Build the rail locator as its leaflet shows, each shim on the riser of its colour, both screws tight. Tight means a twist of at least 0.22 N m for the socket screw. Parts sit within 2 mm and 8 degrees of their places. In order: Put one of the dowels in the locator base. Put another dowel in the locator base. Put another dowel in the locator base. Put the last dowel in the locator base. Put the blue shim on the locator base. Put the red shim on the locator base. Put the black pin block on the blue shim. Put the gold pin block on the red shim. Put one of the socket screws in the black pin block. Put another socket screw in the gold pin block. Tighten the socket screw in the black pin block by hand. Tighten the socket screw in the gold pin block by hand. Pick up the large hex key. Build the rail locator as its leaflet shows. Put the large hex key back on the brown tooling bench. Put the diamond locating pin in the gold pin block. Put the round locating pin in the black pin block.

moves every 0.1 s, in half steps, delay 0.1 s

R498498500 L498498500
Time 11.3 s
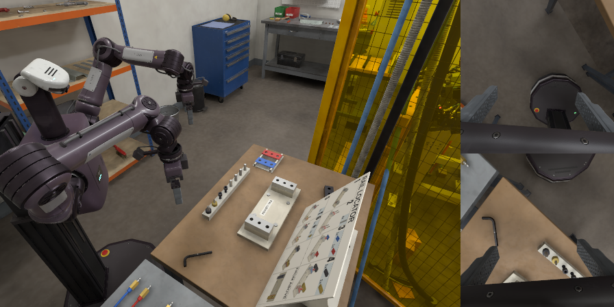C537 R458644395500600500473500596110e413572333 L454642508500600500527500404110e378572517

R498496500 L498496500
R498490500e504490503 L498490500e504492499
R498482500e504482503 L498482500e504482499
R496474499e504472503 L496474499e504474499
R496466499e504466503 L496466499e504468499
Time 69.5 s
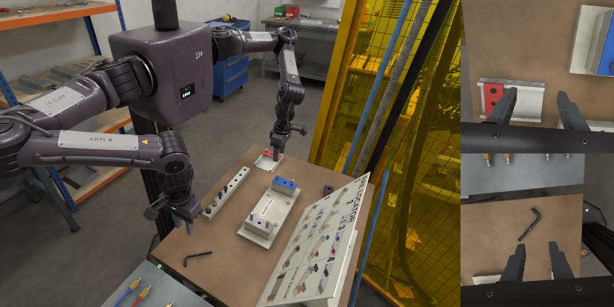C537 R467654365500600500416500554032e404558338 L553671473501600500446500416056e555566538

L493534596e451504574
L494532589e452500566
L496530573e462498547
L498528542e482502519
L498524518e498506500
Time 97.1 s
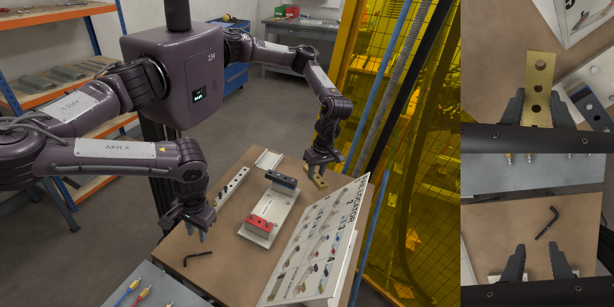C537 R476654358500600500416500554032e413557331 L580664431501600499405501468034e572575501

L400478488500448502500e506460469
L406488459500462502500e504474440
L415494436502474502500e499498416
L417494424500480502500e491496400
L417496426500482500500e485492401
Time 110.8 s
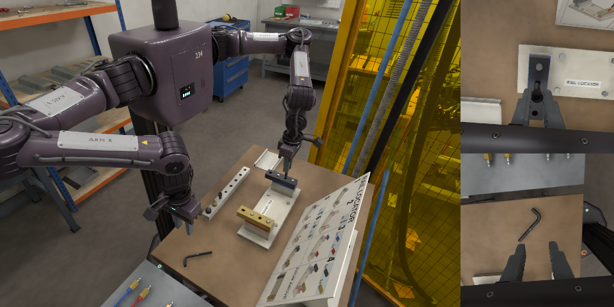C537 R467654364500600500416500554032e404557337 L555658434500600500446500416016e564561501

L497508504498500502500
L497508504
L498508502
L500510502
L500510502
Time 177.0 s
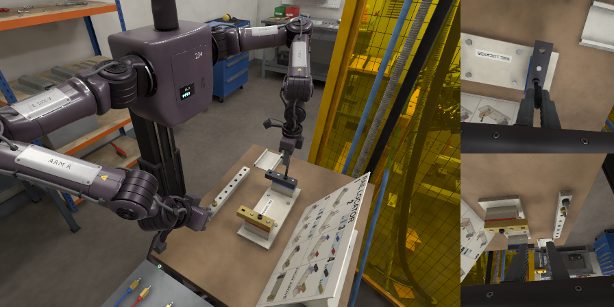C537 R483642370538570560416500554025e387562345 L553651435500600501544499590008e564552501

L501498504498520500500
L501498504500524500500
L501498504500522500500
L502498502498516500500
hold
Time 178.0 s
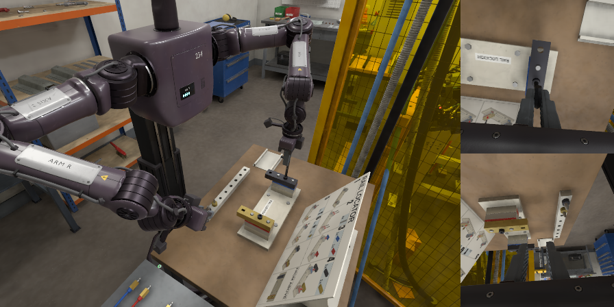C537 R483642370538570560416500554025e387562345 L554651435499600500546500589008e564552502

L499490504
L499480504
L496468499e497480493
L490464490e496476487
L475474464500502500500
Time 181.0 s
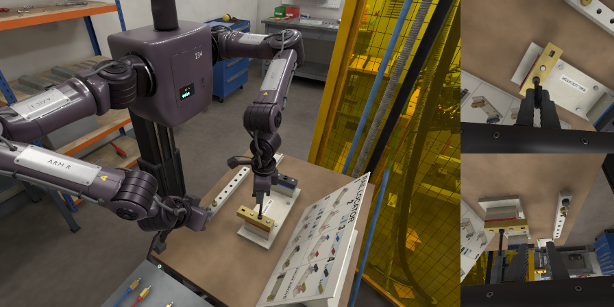C537 R483642370538570560416500554025e387562345 L523649386499600501510499600008e544552452

L499504504
L499506504
L499506504
L499506504
hold
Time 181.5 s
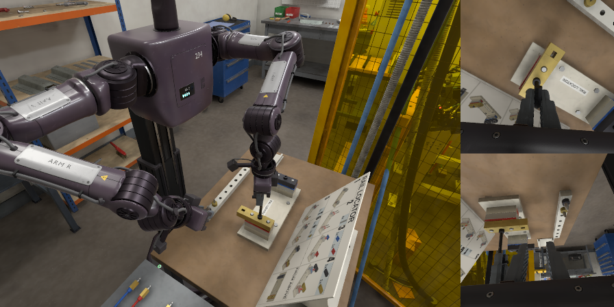C537 R483642370538571560416500554025e387562345 L523651386500600501510499600008e544553452

L499502504
hold
hold
L499498504500506500500
L499498504500516500500
L499498504500522500500
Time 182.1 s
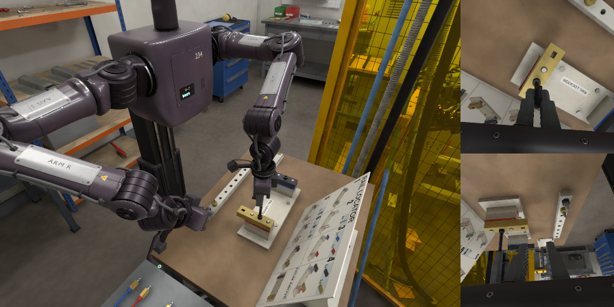C537 R483642370538570560416500554025e387562345 L523651386500600501511499599008e543553452

L499498506500524500500
L499498506500524500500
L501498504500526500500
L501498504498524500500
L499498504498518500500
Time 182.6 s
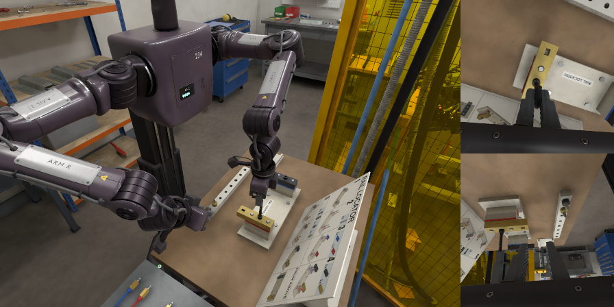C537 R483642370538570560416500554025e387562345 L523651387500600502532498595008e543552451

L499498504498512500500
hold
hold
L500498502498512502500
L501498504498520502500
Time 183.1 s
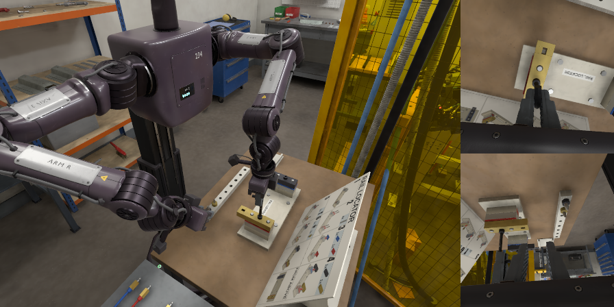C537 R483642370538570560416500554025e387562345 L523651387500600502538499592008e543551451

L501498504498522500500
L499498504498522500500
hold
hold
L500498502498496502500
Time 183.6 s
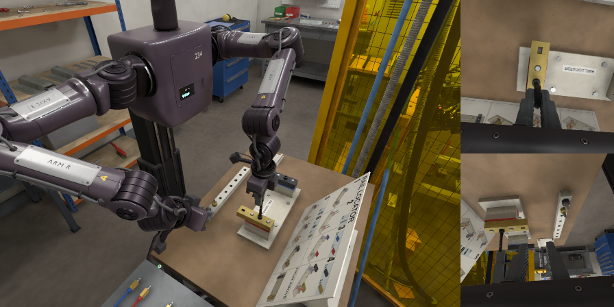C537 R483642370538570560416500554025e387562345 L523651387500600502550498586009e542550451

L500498502498486502500
L500498502496482499500
L500496502498484500500
L500488502500490500500
L499480504
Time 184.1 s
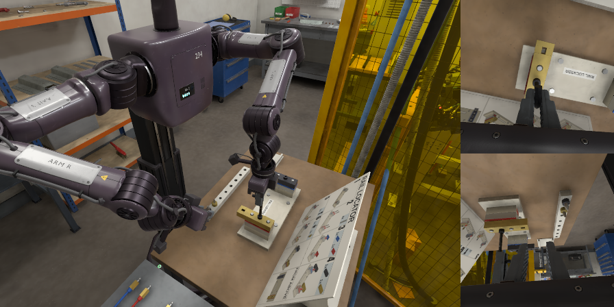C537 R483642371538571560416500554025e387562345 L523651387500600501540500592008e543551452

L498468508498498502500
R501498506 L499464516491500506500e522478531
R513498517 L500478539476506516500e555478580
R529496530 L502496562461512523500
R546494546 L502502574452514527500
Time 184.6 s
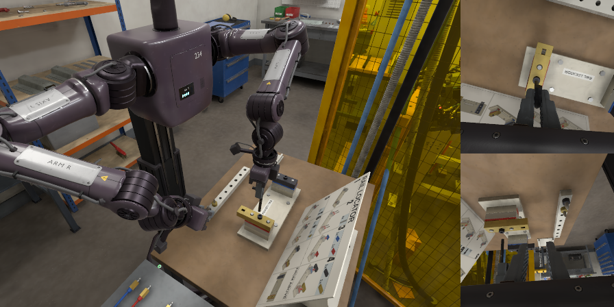C537 R484642371538570560416500554025e388562344 L523645390494600492540509591008e550546462

R560494557 L501502578449512529500
R567496564 L500500573450512527500
R570496567 L496500569452512525500
R570494567 L495498556460508518500
R572494568e590522479 L498498540471504513500
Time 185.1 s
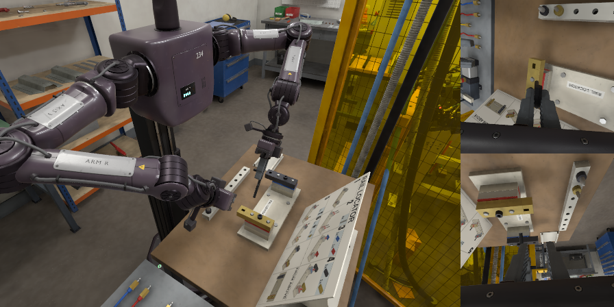C537 R503641388538571560416500554025e407569337 L524645411466579449540561568008e563560517

R567500564 L499498524482504507500
R560512559
R543520549 L500500502
R524522533
R509516518
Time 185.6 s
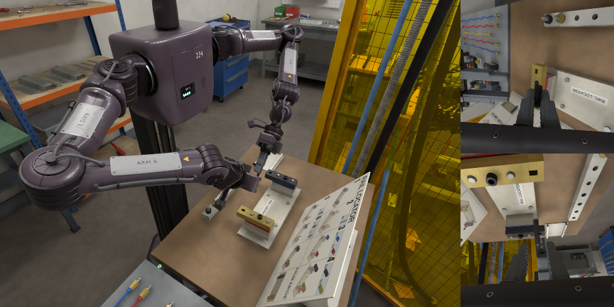C537 R518644403538571560416500554025e424575335 L524645416462571441539570560008e561562524

R500506508 L496498501500498500500
hold
hold
hold
hold
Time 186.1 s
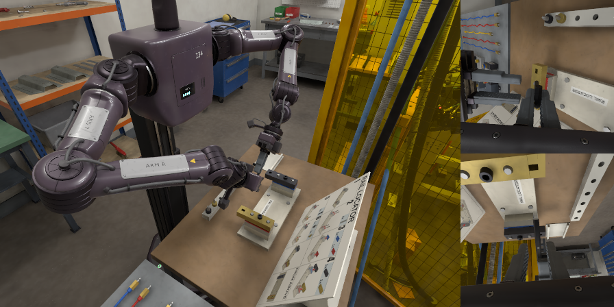C537 R520646405538571560416500554025e427576335 L524645416462571441538570560008e561562524

hold
L498500502
hold
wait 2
R504512511
R508524522 L498498500
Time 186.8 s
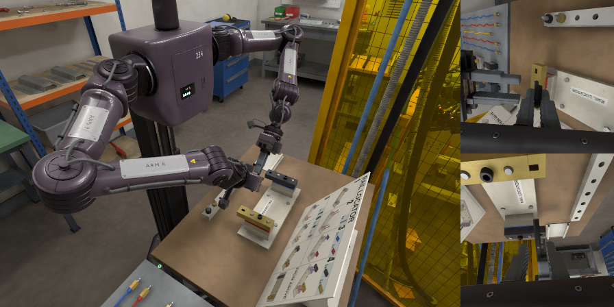C537 R520646405538571560416500554025e427576335 L524645415462571441538570560008e561562524

R509526524
R510520520
R505512513500500500500
hold
hold
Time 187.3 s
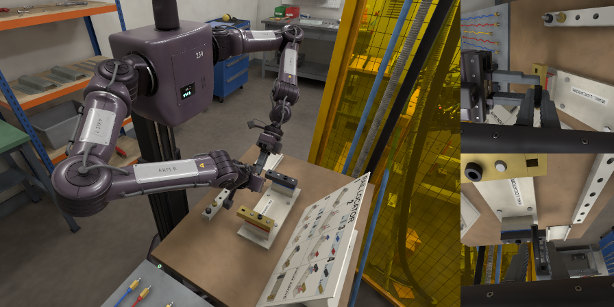C537 R523652410538571560416500554025e432580336 L524645415462571441538570560008e561562524

hold
hold
R498498500500500500475
hold
hold
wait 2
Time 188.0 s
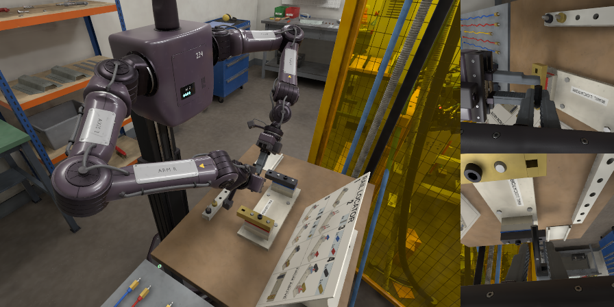C537 R523652410538571560416500554009e432580336 L524645415462571441538570560008e561562524

hold
hold
hold
L500500502500500500524
hold
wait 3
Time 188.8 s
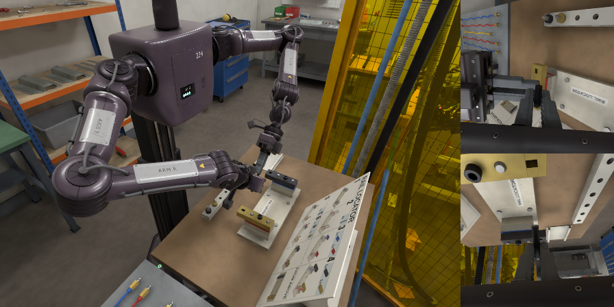C537 R523652410538571560416500554008e432580336 L524645415462571441538570560017e561562524

hold
hold
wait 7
L502490509
L510474520
R493502496495494497500 L515468536507494504500
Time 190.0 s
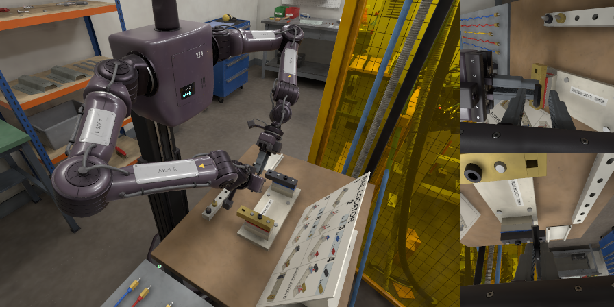C537 R523652410538571560416500554008e432580336 L524645416462571441538570560032e561562525

R480508486484482491500 L516476550521480508500e487474534
R467518471469466482500 L514490554534464513500
R453526458458450475500 L508508553546452515500
R445530450452438474500e489472494 L504520550552444515500
R442532445452434474500e485468493 L503522547551440512500
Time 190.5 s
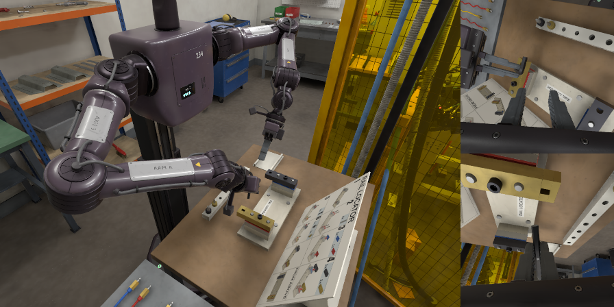C537 R514656403532580551405524522008e428575335 L529641430470583453509551585032e558556531

R442534445454430476500 L502522549547436507500
R442536445455428481500 L503520554544434505500
R443538448458426485500 L503518554543434500500e513486464
R441542447460426488500 L503520554541432498500e514484450
R442546445461424490500 L502518549536434493500
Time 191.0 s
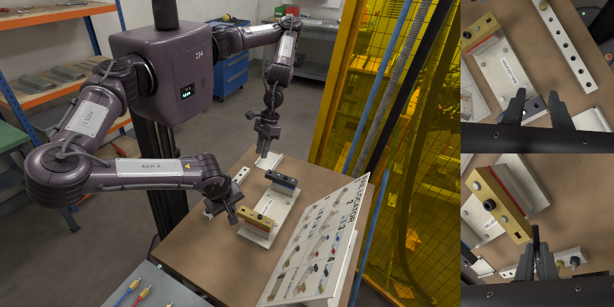C537 R499667388519593532423534446008e425571334 L530647444487597479451512586032e561553523

R442546445465420493500 L501516545531438490500
R441546447466420497500 L502512539524448491500
R441546447467420502500 L502508529518464493500
R447542451471422504500 L500504518511480496500
R450538455476428507500e515498499 L498502508505492497500
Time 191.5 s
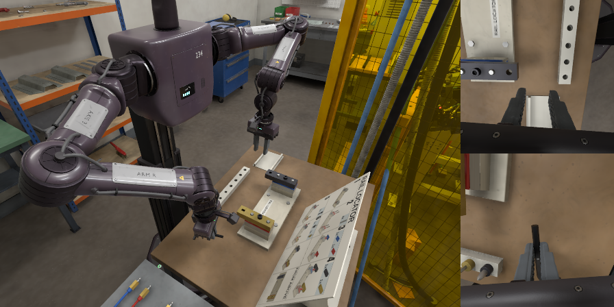C537 R484679374507599512478513403008e424571334 L531651453499600498418500557032e563553515

R462534466482446507500
R479530482491470504500 L500498502500500500500
R491522496 L500498502
R498508500498498500500
R500500502
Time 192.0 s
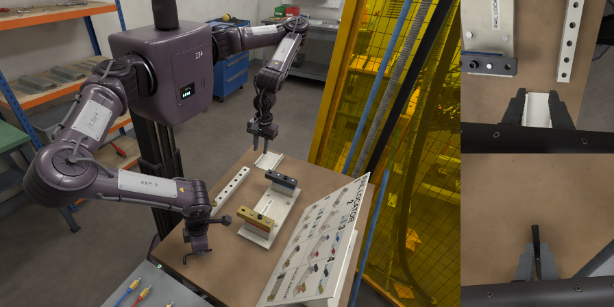C537 R476688366500600500519500402008e426572334 L531651454500600500416500554032e563553513

R499498504500500500500
hold
R500500502
R500506502
R500508502
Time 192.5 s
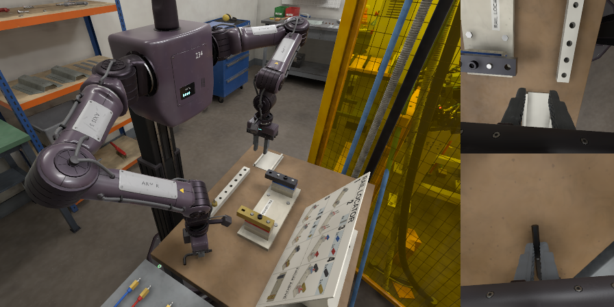C537 R476689366500600500519500402008e427572334 L531651454500600500416500554032e563553513

R498508502
R498506500
R498504502
hold
hold
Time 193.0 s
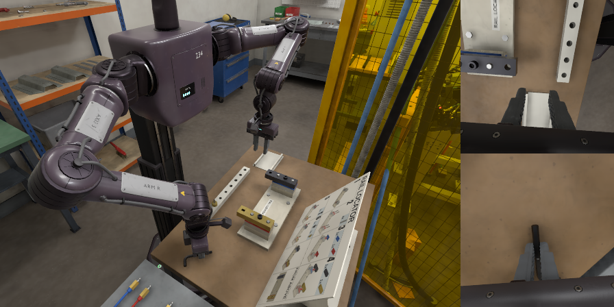C537 R476691366500600500519500402008e427573335 L531651454500600500416500554032e563553513

hold
R500498502500500500532 L482506488
L463516472e506506438
L444524454e506512409
L430528441e499526392
L423530436e490532386
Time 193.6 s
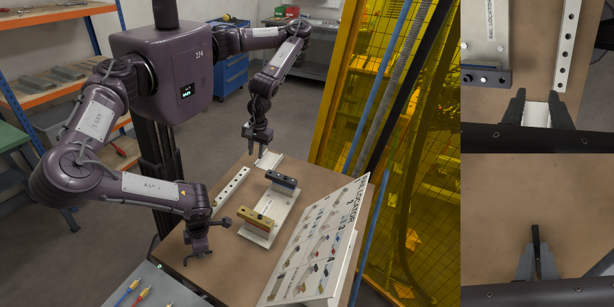C537 R476691366500600500519500402013e428573335 L524654448500600500416500554032e564555501

R498494502 L423532438e479532383
R498476502 L423532438
R498458500 L423532438
R496436491 L424532440
R492420480 L424532440
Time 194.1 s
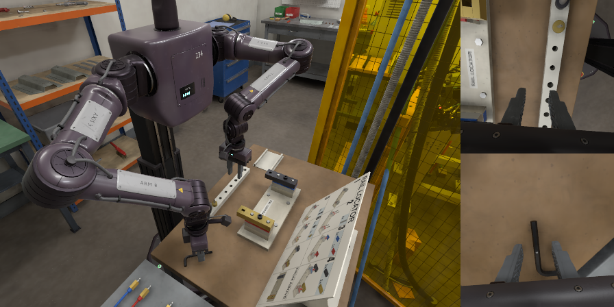C537 R476684365500600500519500402040e423569334 L501664428500600501416500554032e554567465

R488414469 L430528443
R485412462 L438526451
R485416464 L461528470e465518462
R488424469 L482526488
R493442476 L496516499
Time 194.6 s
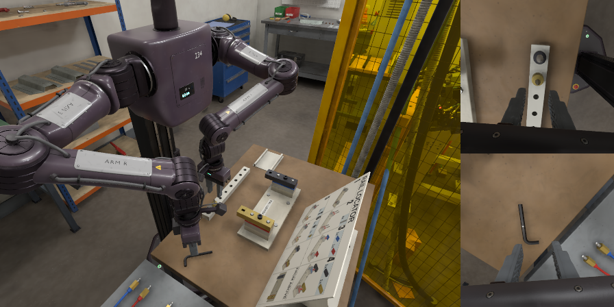C537 R472663356501600500519500402040e409563336 L486672415500600501416500554032e543573451

R495462485
R497482493
L500498502
R498498502
hold
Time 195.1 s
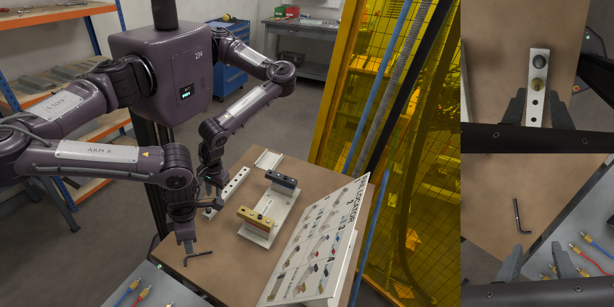C537 R471654352500600500519500402040e404561337 L485674415500600500416500554032e542575451

R499498504
hold
R501498504
R501498504 L501498504
hold
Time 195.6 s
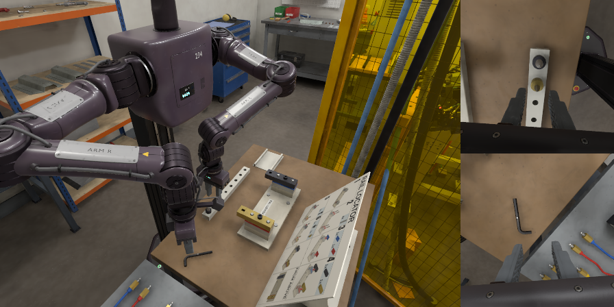C537 R471654352500600500519500402040e404561337 L485674415500600500416500554032e542575451

R499498504 L499498504
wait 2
L498512502
L498526502
L499532504
L500532502
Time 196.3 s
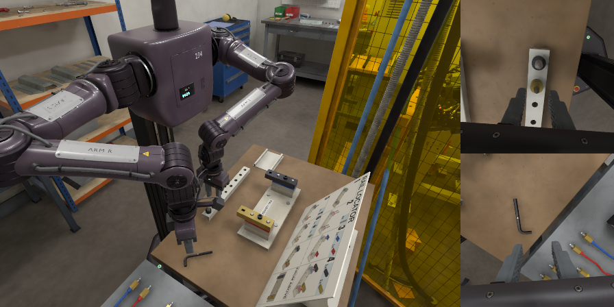C537 R471654353500600500519500402040e404561337 L485678415500600500416500554032e541577451

L500528502
L500524502
L499512504
hold
hold
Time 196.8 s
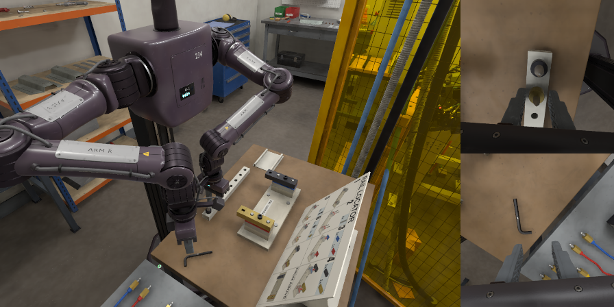C537 R471654353500600500519500402040e404561337 L485684415500600500416500554032e540580451

L500500502498500500468
hold
hold
hold
hold
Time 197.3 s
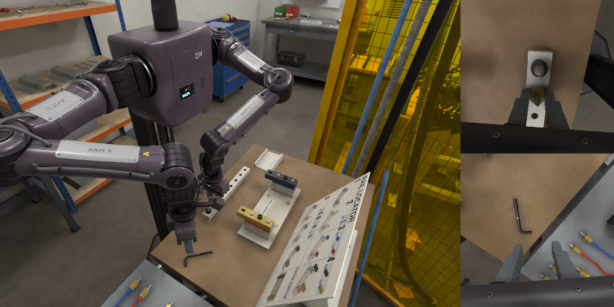C537 R471654353500600500519500402040e404561337 L485684415500600500416500554021e540580451

hold
L500488502
L500468502
L504450499
L514438493e514460503
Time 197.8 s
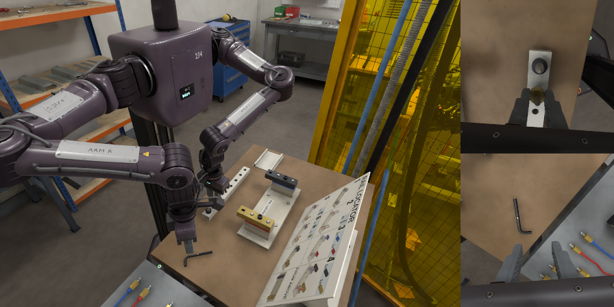C537 R471654353500600500519500402040e404561337 L486678415500600499416500554020e542577451

L531436480e515454505
L550440463502498500500e515456507
L564444454e515458509
L569446449
L569456451
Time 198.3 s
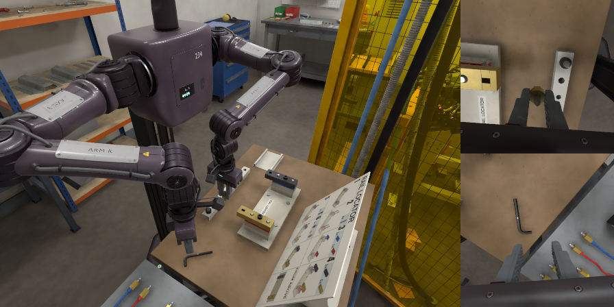C537 R471654353500600500519500402040e404561337 L500662404500600501415500553020e546565454

L567474452e499460496
L552496464e492466488
L527514479
L509518494
hold
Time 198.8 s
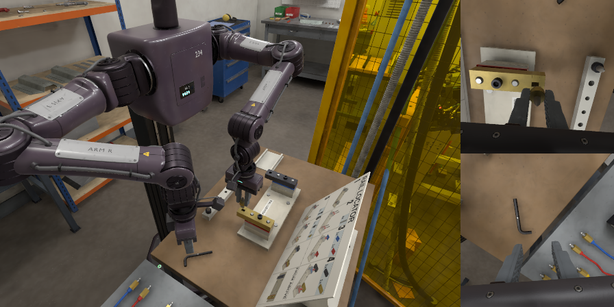C537 R471654352500600500519500402040e404560337 L511661395500600501415499553020e545560453

hold
L499498504
hold
L500502502
L500506500500498500500
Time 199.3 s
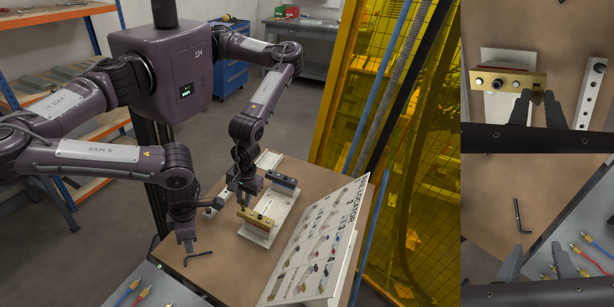C537 R471654353500600500519500402040e404560337 L511662395500600500415500553020e545561452

L500508500
L500508502
L499508504
L499508504
L499508504
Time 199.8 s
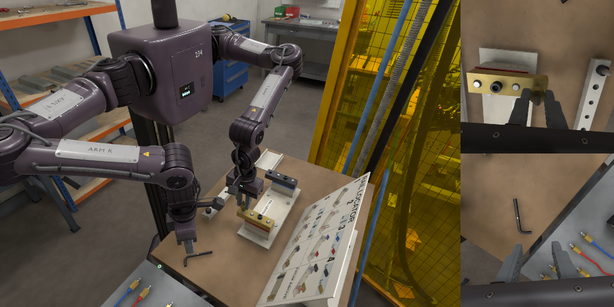C537 R471654353500600500519500402040e404560337 L512664394500600500415500553020e544562452

L499508504
L500508502
L500508502
L499508504
L499508504
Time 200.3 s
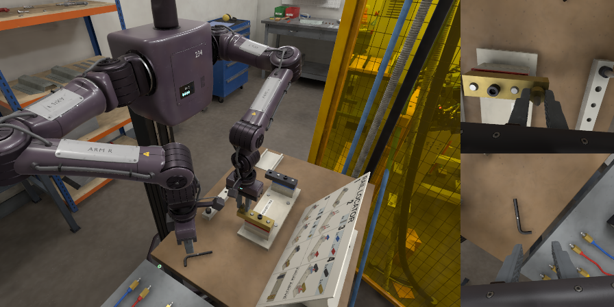C537 R471654353500600500519500402040e404560337 L512667395500600500415500553020e544564452

L499506504
hold
hold
L499502504500500500512
hold
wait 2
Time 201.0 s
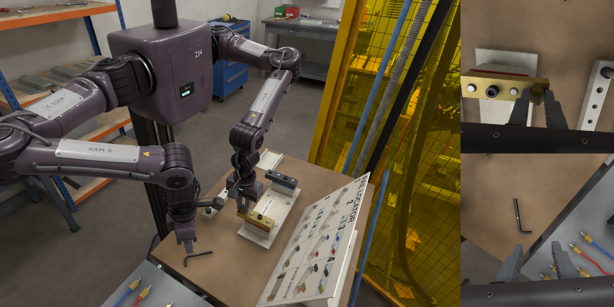C537 R471654353500600500519500402040e404560337 L512668395500600500415500553020e544564452

hold
hold
hold
hold
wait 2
L500486502
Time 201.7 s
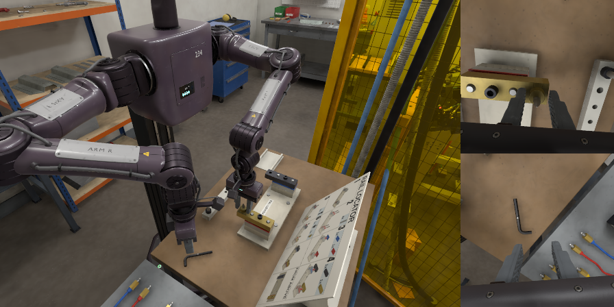C537 R471654353500600500519500402040e404560337 L512668395500600500415500553032e544565452

L500464502
L495448505
L490440508
L464456515e498474498
L429488529e487498485
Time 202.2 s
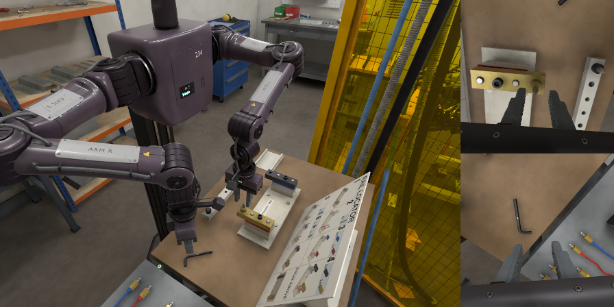C537 R471654353500600500519500402040e404560337 L511658395500600500415500553032e545559453

L409522537500502500500e478520475
L407544536
L416556534
L424556532
L442548525
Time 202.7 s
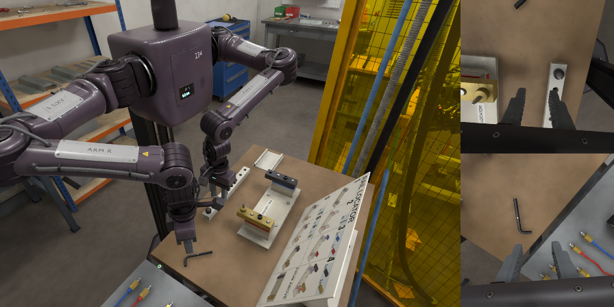C537 R471654353500600500519500402040e404561337 L486666404500600500415500553032e537568446

L466540516
L486528507
hold
hold
hold
